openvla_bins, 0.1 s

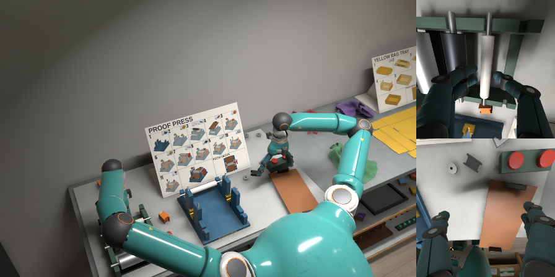R 274 119 1543, 0 77 64, 90 -28 34, 126, tips 0 -75 146, 12 74 147, -12 74 146. L -302 305 1376, 6 86 51, -44 -43 79, 28, tips 0 23 145, 12 -22 147, -12 -22 147. Base. Camera 1177, 0 -78 -63

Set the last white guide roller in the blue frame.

128 128 128 128 128 128 255 128 128 128 128 128 128 128 128 128 128 131 130 128 128 128 40 128 126 128 128 129 128 128 130 128 128 128 128
